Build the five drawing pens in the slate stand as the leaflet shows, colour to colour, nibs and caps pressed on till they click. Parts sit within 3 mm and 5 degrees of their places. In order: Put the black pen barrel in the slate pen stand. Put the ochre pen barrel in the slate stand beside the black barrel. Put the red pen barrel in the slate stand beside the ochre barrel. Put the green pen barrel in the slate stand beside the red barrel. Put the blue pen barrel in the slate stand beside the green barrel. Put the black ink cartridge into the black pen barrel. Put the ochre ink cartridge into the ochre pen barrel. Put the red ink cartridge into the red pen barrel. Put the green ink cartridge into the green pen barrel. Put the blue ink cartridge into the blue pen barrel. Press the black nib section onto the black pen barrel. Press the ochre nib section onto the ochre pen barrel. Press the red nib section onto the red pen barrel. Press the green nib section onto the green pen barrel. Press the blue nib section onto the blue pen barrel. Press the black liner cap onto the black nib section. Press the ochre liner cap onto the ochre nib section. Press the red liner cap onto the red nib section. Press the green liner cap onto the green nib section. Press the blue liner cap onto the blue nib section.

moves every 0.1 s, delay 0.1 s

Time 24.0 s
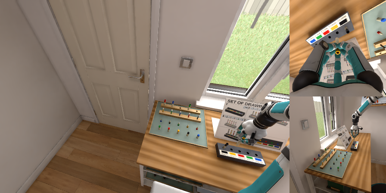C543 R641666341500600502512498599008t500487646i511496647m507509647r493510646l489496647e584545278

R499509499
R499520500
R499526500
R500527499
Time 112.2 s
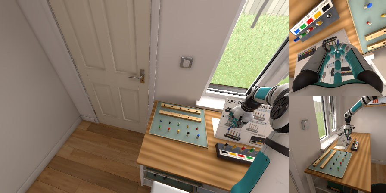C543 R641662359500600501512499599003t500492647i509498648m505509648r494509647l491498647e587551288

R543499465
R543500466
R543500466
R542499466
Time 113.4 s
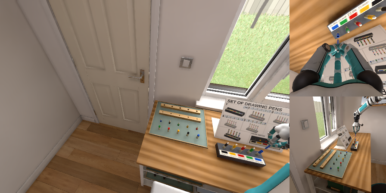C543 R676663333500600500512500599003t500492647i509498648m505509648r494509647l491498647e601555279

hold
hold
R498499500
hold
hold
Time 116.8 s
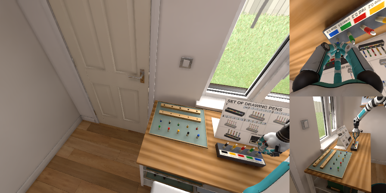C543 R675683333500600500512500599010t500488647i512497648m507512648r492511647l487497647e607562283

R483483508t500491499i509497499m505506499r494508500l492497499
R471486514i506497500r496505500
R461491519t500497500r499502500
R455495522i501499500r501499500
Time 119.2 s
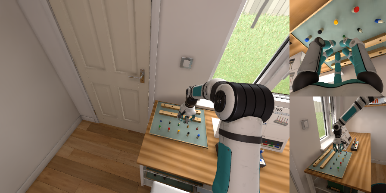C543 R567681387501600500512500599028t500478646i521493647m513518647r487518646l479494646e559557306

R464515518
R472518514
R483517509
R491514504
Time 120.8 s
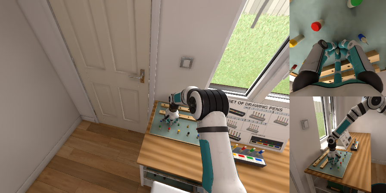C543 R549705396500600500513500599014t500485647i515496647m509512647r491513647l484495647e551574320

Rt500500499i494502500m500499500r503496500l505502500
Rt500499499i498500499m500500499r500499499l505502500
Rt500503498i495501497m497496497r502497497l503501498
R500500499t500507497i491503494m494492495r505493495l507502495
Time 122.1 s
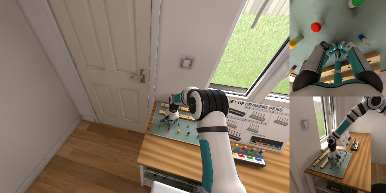C543 R549705396500600500513500599008t500488647i511496647m507510647r493510647l488496646e552574319

R505469496m493491494
R509462494i490503494r506491494l507503496
R517460488
R525462482r505492495l506503497
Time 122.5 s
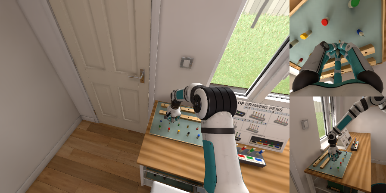C543 R551693395500600500513500599008t500488647i510497647m507510647r493510647l488496646e553567315

R531468477i491503495m494492495
R536474475l507503496
R539479474
R540483473t500507496
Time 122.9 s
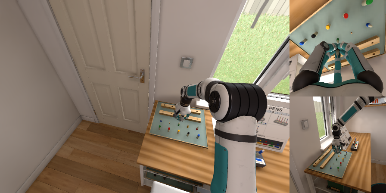C543 R566678385500600501513499599008t500488647i510497647m506510647r492510647l488496647e560554302

R540486472
R541489471
R541491471
R542492471
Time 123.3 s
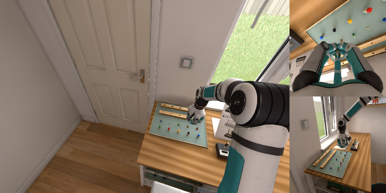C543 R584673373500600501513499599008t500488647i510497647m506510647r492510647l488496647e566548293

R542494471
R542495471
R542496471
R542496471
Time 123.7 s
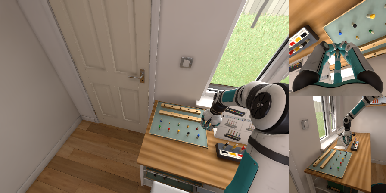C543 R603671361500600501513500599008t500488647i510497647m506510647r492510647l488496647e572545286

R542498471i492502495l506503497
R541499472
R536499475
R530499478
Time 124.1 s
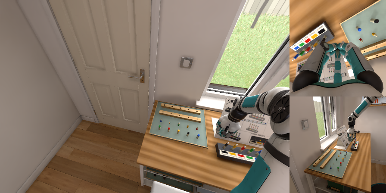C543 R621670349500600500513500599008t500488647i510497647m506510647r492510647l487496647e578544281

R521499484
R513499490
R507499495
hold
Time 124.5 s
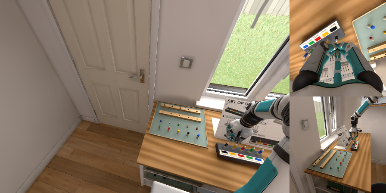C543 R629670344500600500513500599008t500488647i510496647m506510647r492510647l488496647e580544280

hold
R499499499
hold
hold
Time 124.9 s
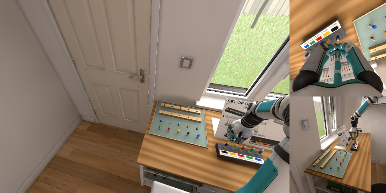C543 R629670344500600500513500599008t500488647i510496647m506510647r492510647l488496647e580544280

Rt499508496i493502496m494491494
R499500499
hold
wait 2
R499508499
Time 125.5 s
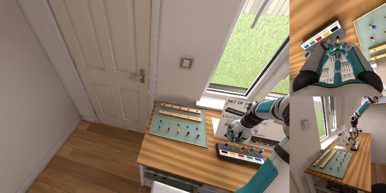C543 R629670344500600500513500599008t500488647i510496647m506510647r492510647l488496647e580544280

R499517499
R499520499
R500517499
R500513499
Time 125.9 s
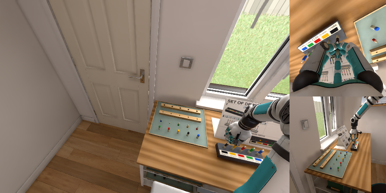C543 R629676344500600500513500599008t500488647i510496647m506510647r492510647l488496647e582546283

R500509499
R500504499
hold
hold
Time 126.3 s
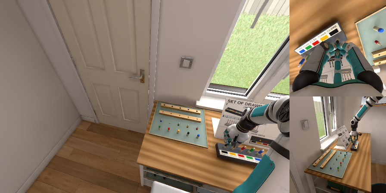C543 R629681344500600500513500599008t500488647i510496647m506510647r492510647l488496647e584548285

R500503499t499511494i489504494m491487491r509487491l511504494
R500506499t499515491i484505490m488483486r512483487l516506490
R500507499t499515491i483505490m488482486
R500506499t499515491r512483487
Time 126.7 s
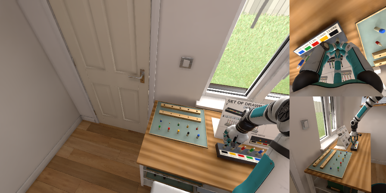C543 R629683344500600500513500599007t500489647i510497647m506509647r493509647l488496647e585549286

R499506499t499515491
R499508499
R499508499
Rt500513492i481506487m489484488r512484488l517506488
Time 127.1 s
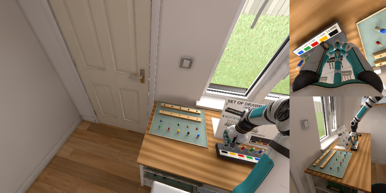C543 R629683344501600501513499599007t500489646i510497647m507509646r493510647l489496646e585549287

R499507498
hold
Rt500510494i486504491m491488491r509488491l513505492
R499506498t500503499i495501498m497496498r503496498l505502498
R499504498t500499500i501500500m501500500r500501500l500500501
R499503498l499500500
R499502498m500500499r500500499
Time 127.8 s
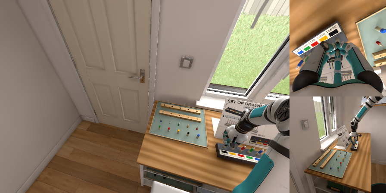C543 R629683344500600500513500599010t500487647i511497647m507510647r492511647l487495647e585549286

R500500499t500499499i501500499m500501499r499500499l499500499
R500497499t500497500i503499500m501502500r498502500l498499500
R499491498t500493500i508497500m504505500r496505500l493498500
R499483498t500492500i509497500m505506500r495507500l491498500
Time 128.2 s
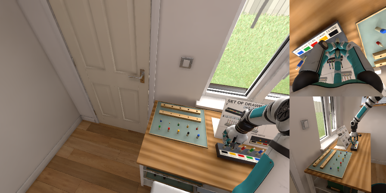C543 R629683344500600500513500599014t500485646i513496647m508512647r491512647l485495646e584549285

R499473500r497505500l494499500
R496468503m502503500l498499500
R484475515
R472487527
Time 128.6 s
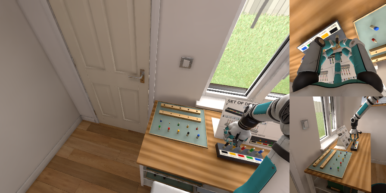C543 R628673344500600500513500599027t500478646i521493647m513517646r487518647l479493646e581545281

R466495533
R465498533
R465500532
R465500533
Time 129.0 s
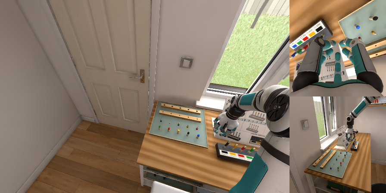C543 R612670359501600500513500599028t500478646i521493647m513517646r487518647l479493646e574546287

R465501533
R465503532
R466508531
R468514531
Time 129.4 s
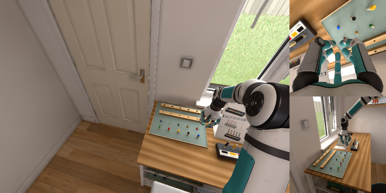C543 R596671374501600500513500599028t500478646i521493647m513517646r487518647l479493646e570551296

R471522528
R475529523
R483532516
R491531509
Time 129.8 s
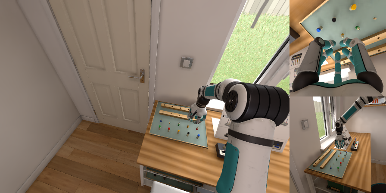C543 R584682386501600499513501599028t500478646i521493647m513517646r487518647l479493646e567559307

R496525504
R499517500
R500508499
hold
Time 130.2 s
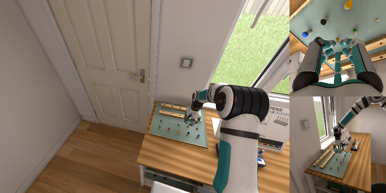C543 R582692387500600500513500599028t500478646i521493647m513517646r487518647l479493646e567564311

hold
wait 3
R502499498
hold
hold
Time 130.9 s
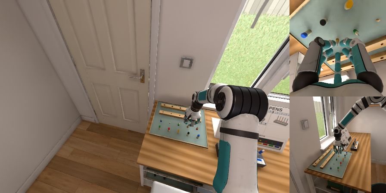C543 R583692387500600500513500599028t500478646i521493647m513517646r487518647l479493646e567564311

hold
R500514499t500503500i497501500m498498500r502497500l502501500
R501529499t500504500i495501500m497496500r503496500l504502500
R501531499t500504500i495501500r503496500
